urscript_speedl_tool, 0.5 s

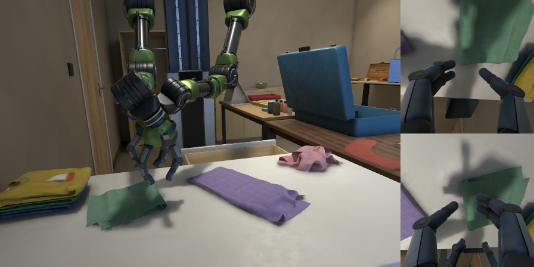R -120 266 631, -9 100 -4, -91 -10 -41, 32, tips 0 -25 145, 12 24 147, -12 24 147. L -177 266 746, -16 98 -12, -90 -19 -40, 43, tips 0 31 145, 12 -29 146, -12 -30 147. Base. Camera 1149, -1 24 97, 100 4 0

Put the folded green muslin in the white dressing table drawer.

speedl(in_tool([0.010, 0.004, 0.083, -0.03, 0.00, 0.00]), a=5) # right
rq_move(190) # right
set_thumb([0.000, 0.000, 0.000]) # right
set_index([0.000, 0.000, 0.000]) # right
set_middle([0.000, 0.000, 0.000]) # right
speedl(in_tool([0.011, -0.001, 0.085, 0.14, -0.07, -0.01]), a=5) # left
rq_move(167) # left
set_thumb([0.000, 0.000, 0.000]) # left
set_index([0.000, 0.000, 0.000]) # left
set_middle([0.000, 0.000, 0.000]) # left
set_base([0.000, 0.000, 0.000])
